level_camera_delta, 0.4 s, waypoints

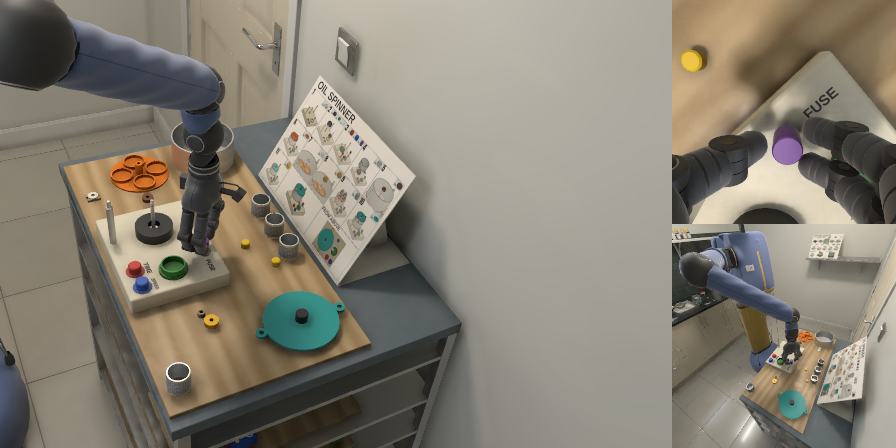R -162 1050 1127, -1 100 -1, -31 -1 -95, 24, tips 0 -24 176, 15 23 178, -15 22 178. Base. Camera 1141, 7 65 75, 99 -11 0

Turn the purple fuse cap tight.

R498499500501405500501t500500500i500500500m500500500 B500500500
